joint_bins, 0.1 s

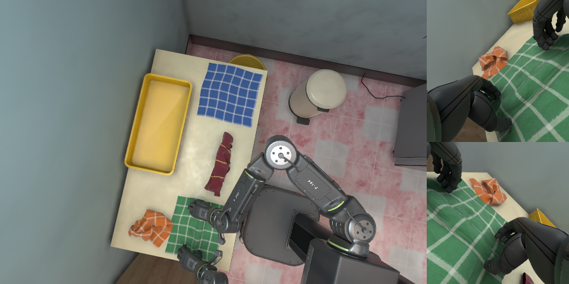R joints 96 35 -111 114 47 -65 89, 522 -78 15, 1 1 -100, 100 8 1, 46, tips 12 10 104, 18 69 105, 4 69 105, -10 69 102, -22 68 93. L joints 103 32 -120 115 49 -64 98, 516 82 15, 1 0 -100, -100 2 -1, 47, tips 13 -10 104, 18 -69 106, 4 -69 106, -11 -69 102, -23 -71 92. Torso joints 587. Base. Camera 525 -288 995, 2 -7 -100, -97 -26 0

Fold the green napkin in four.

127 128 128 127 127 128 128 147 128 128 128 128 128 128 128 128 128 128 128 128 128 128 128 127 128 128 128 127 128 128 147 128 128 128 128 128 128 128 128 128 128 128 128 128 128 128 128 128 128 128
